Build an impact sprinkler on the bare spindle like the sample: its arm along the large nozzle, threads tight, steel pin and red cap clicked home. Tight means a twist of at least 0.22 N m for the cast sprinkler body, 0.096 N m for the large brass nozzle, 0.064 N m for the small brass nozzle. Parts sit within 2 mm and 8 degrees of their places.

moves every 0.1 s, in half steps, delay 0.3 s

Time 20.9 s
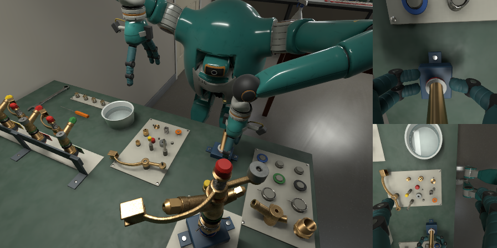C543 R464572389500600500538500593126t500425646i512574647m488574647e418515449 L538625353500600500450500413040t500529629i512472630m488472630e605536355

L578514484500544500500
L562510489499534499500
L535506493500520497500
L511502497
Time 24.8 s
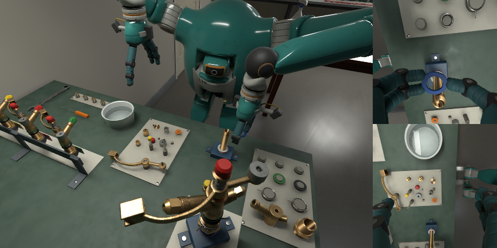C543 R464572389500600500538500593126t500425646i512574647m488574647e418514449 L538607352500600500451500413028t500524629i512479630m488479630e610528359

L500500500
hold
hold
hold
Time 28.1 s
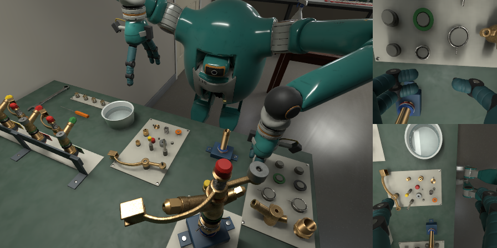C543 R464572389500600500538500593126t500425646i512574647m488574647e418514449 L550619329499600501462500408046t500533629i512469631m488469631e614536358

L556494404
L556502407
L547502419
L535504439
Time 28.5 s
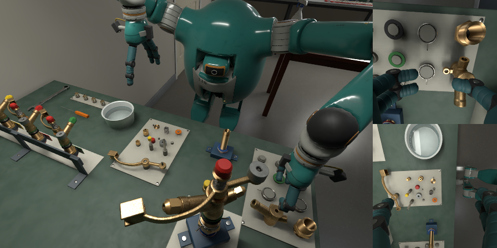C543 R464572389500600500538500593126t500425646i512574647m488574647e418514449 L563616308499600500462500408046t500533629i512469631m488469631e616538358

L518502467
hold
hold
hold
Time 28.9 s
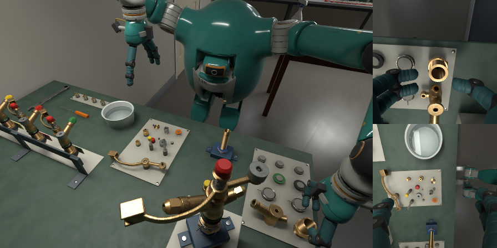C543 R464572389500600500538500593126t500425646i512574647m488574647e418514449 L572617293500600500462500408046t500533629i512469631m488469631e612543355

L501516499
L503532497
L501536499
L499526499
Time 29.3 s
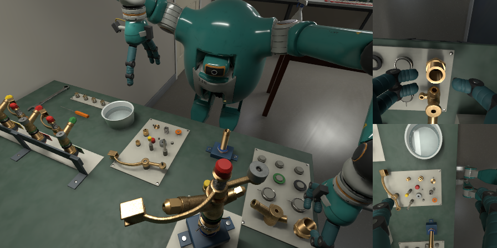C543 R464572389500600500538500593126t500425646i512574647m488574647e418514449 L572617292500600500462500408046t500533629i512469631m488469631e611544354

L499516501
L500508500
L500504500
hold
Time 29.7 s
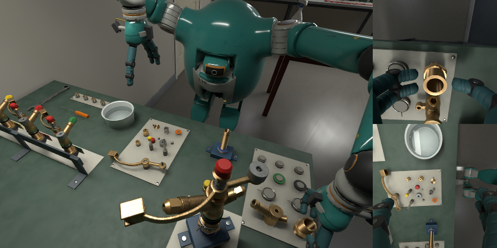C543 R464572389500600500538500593126t500425646i512574647m488574647e418514449 L572624292500600500462500408046t500533629i512469631m488469631e610547354

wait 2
L500502500t500493500i500508500m500509500
Lt500489500i500512500m500512500
L500502500t500487500i500512500m500512500
Lt500490500i500507500m500505500
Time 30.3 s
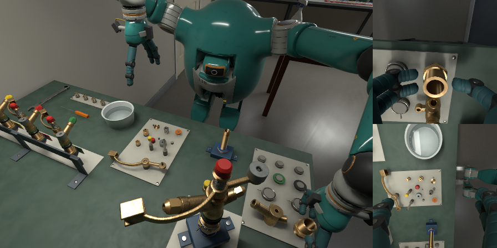C543 R464572389500600500538500593126t500425646i512574647m488574647e418514449 L572625292500600500462500408046t500533629i512469631m488469631e610547354

Lt500505500i500505500m500502500
Lt500502498i500502499m500504498
Lt500494495i500508496m500510495
Lt500485492i500511494m500513494
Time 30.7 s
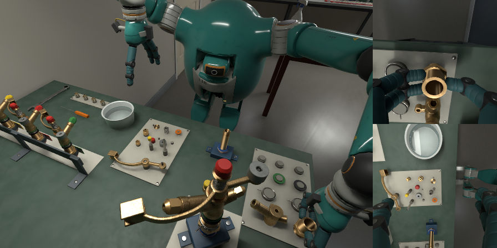C543 R464572389500600500538500593126t500425646i512574647m488574647e418514449 L572625292500600500462500408025t500522630i512480631m488479631e610547354

hold
Lt500484492i500513494m500514494
L500496500t500484493m500515494
L500490500i500513494
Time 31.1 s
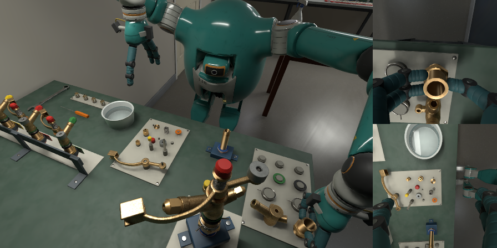C543 R464572389500600500538500593126t500425646i512574647m488574647e418514449 L572625292500600500462500408024t500523628i512483630m488482630e610547354

L500482500t500485493
L497474503t500487493i500512494m500514493
L489466523
L479462544t500488494i500511494m500513493
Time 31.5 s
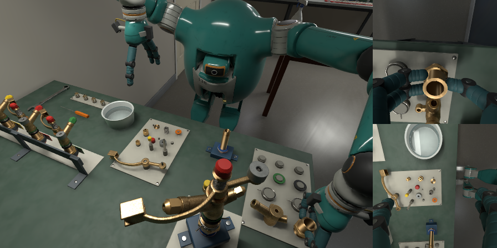C543 R464572389500600500538500593126t500425646i512574647m488574647e418514449 L572624292500600500462500408023t500523629i512483631m488481631e610547354

L470462561
Re499500501 L460462571e520462517
L453460578e514460517
L448458581
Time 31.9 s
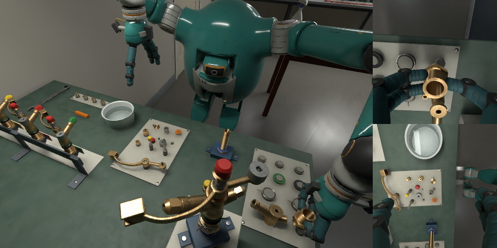C543 R464572389500600500538500593126t500425646i512574647m488574647e418514449 L570618297500600500462500408023t500523629i512483631m488481631e614543356

L445460583m500512494
L442460586t500489495i500510495
L441462585
L441464585
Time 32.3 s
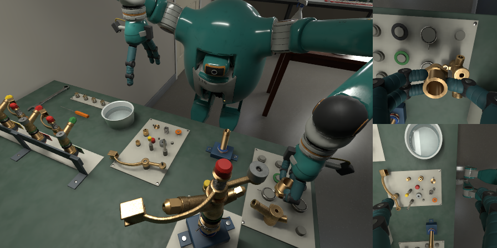C543 R464572389500600500538500593126t500425646i512574647m488574647e418514449 L560610313500600499462499408023t500523629i512483631m488481631e617535359

L442466583e475472503
L444468579e469468503
L446474576
L449480571
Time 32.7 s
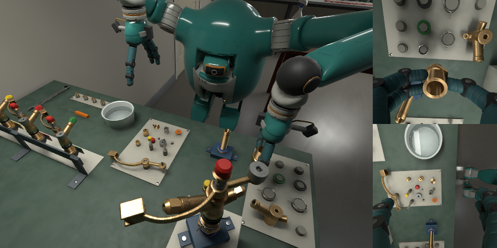C543 R464572389500600500538500593126t500425646i512574647m488574647e418514449 L547602332500600500462500408023t500523629i512483631m488481631e615529360

L456494564
L465498550
L480500528
hold
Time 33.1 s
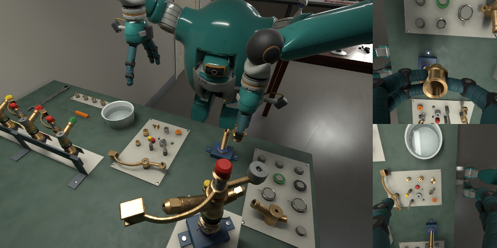C543 R464572389500600500538500592126t500425646i512574647m488574647e418514449 L536596348500600500462500408023t500523629i512483631m488481631e608524361

hold
hold
L501500499503500500500
L501502499506500500500
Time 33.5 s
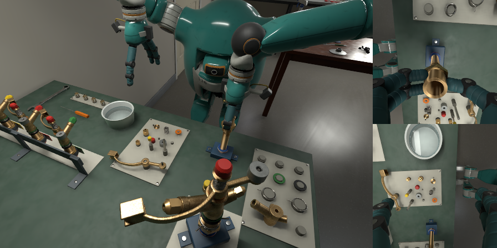C543 R464572389500600500538500593126t500425646i512574647m488574647e418514449 L531596355500600500462500408023t500523629i512483631m488481631e604522360

L501510499
L500518500
L500532500
L500546500
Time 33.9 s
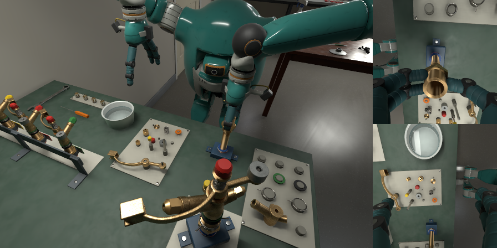C543 R464572389500600500538500593126t500425646i512574647m488574647e418514449 L531596355500600502462502408023t500523629i512483631m488481631e604523360

L500564500e490518490
L500574500
L500564500
L500542500
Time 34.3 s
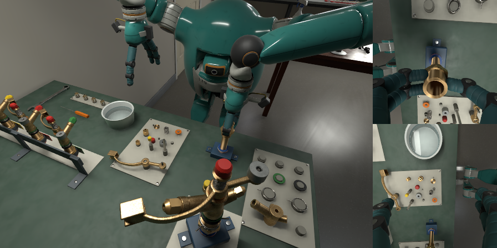C543 R464572389500600500538500593126t500425646i512574647m488574647e418514449 L531605355500600503462503408023t500523629i512483631m488481631e603527358

L500520500
L500506500
hold
hold
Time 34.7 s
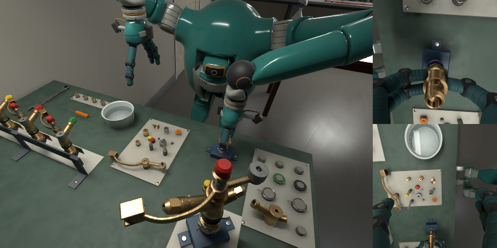C543 R464572389500600500538500592126t500425646i512574647m488574647e418515449 L531617355500600503462503408023t500523629i512483631m488481631e601531356

Lt500495498i500505497m500507497
L500498500t500500501i500501500m500501500
Lt500502500i500498500m500499500
Lt500503500i500497500m500497500
L500496500t500504499i500495499m500496499
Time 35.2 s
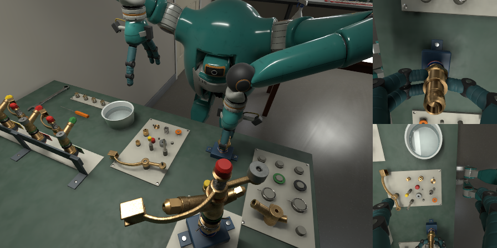C543 R464572389500600500538500593126t500425646i512574647m488574647e418515449 L531617355500600503462503408024t500523629i512483631m488481631e601531356

L500494500t500507499i500490500m500491499
L500486497t500507501i500489500m500490500
L504482496500502500500t500504501m500492500
L518488482500516500500
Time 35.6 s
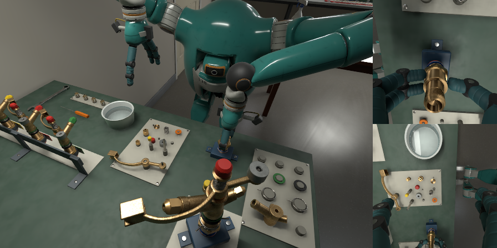C543 R464572389500600500538500593126t500425646i512574647m488574647e418515449 L531617355500600503462502408031t500527629i512479631m488478631e601531356

L537500463500530500500
L551516438499536501500t500499499m500500499
L559528421499538501500
L562534412497536500500e537524503
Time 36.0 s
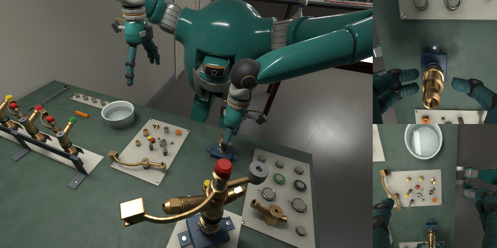C543 R464572390500600500538500593126t500425646i512574647m488574647e418515449 L534614352500600503454502411046t500532630i512470631m488469631e603530356

L559536412497536500500e527522501
L558536414497538500500e521528499
L556538415499538499500e514526497
L548530426499538499500
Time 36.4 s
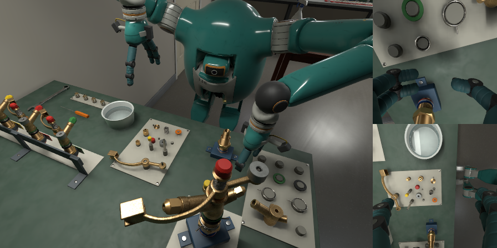C543 R464572389500600500538500592126t500425646i512574647m488574647e418514449 L546620335500600501432501426045t500531629i512469631m488470630e613536357

L535520445497536500500
L520512472497522500500
hold
hold
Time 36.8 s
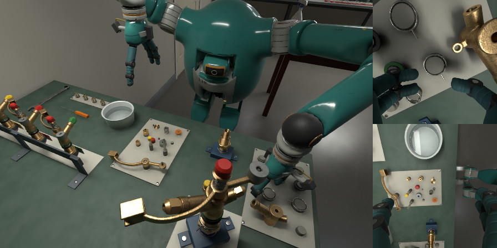C543 R464572389500600500538500593126t500425646i512574647m488574647e418514449 L558628317500600501413500451045t500531629i512469631m488470630e616542356

hold
hold
L500514500500502500500
L500528500
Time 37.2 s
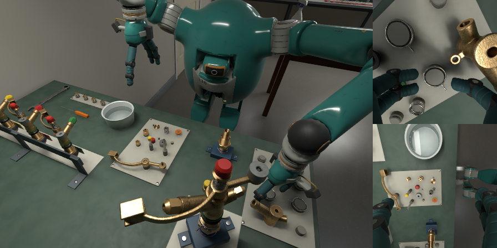C543 R464572389500600500538500592126t500425646i512574647m488574647e418514449 L559628316500600500411500454045t500531629i512469631m488470630e616543356

L500526500
L500514500
L499506499
hold
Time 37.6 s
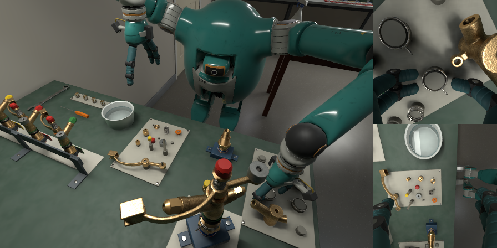C543 R464572389500600500538500593126t500425646i512574647m488574647e418515449 L559632316500600500411500455045t500531629i512469631m488470630e615544356

L500500500
hold
Lt500495500i500504499m500504500
Lt500488500i500512499m500512500
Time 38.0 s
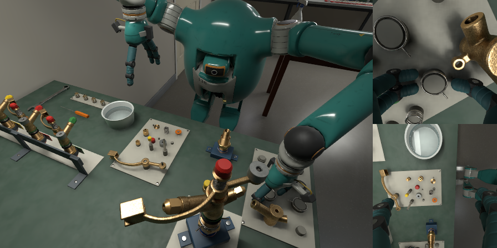C543 R464572389500600500538500593126t500425646i512574647m488574647e418514449 L559633316500600500411500454045t500531629i512469631m488470630e615545356

Lt500497500i500502500m500501500
Lt500502500i500502500m500500501
Lt500501499m500501499
Lt500498499i500503499m500504499
Lt500495498i500505498m500506498
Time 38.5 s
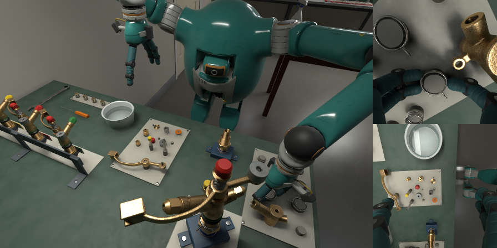C543 R464572389500600500538500593126t500425646i512574647m488574647e418514449 L559633316500600500411500454036t500527630i512474631m488474631e615545356

hold
Lt500495499i500504499
Lt500495499
hold
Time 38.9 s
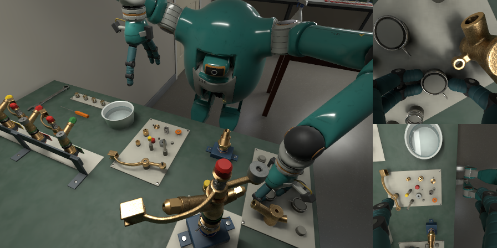C543 R464572389500600500538500593126t500425646i512574647m488574647e418514449 L559633316500600500411500454034t500527629i512476630m488475630e615545356

Lt500495498m500504499
hold
L500496500
L500492500
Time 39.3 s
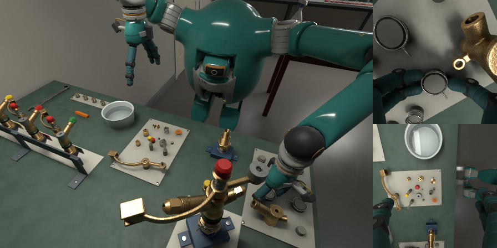C543 R464572389500600500538500593126t500425646i512574647m488574647e418514449 L559633316500600500411500454034t500526629i512476630m488476630e615545356

L500482500
L497474503
L487466518501496501500
L475460537501492504500
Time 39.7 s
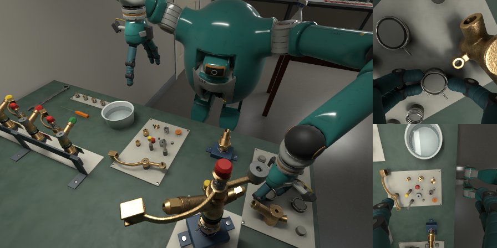C543 R464572389500600500538500593126t500425646i512574647m488574647e418514449 L559632316500600500411500454033t500526629i512476630m488475630e615544356

L465454550503486506500
L458450559504484507500
L452450565504484507500
L449450571504484507500e494466508
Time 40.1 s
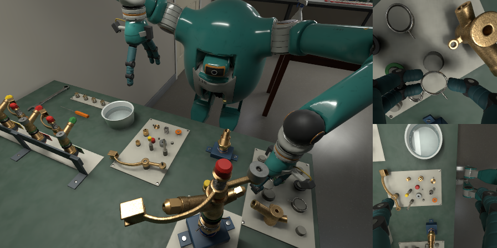C543 R464572389500600500538500593126t500425646i512574647m488574647e418514449 L555624321498600500413498451033t500526629i512476630m488475630e617541357

L448452572504482507500
L448456572506482506500
L451464569507484507500
L453470564507484507500
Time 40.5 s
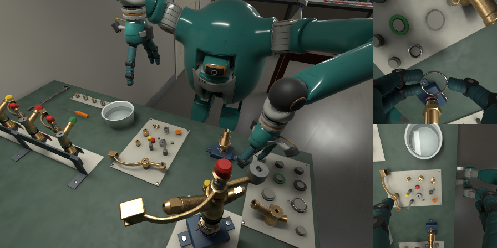C543 R464572389500600500538500593126t500425646i512574647m488574647e418514449 L544613336492600502420495440033t500526629i512476630m488475630e617535359

L459482555506486506500
L466492545504490504500
L482498524503494503500
L493500507
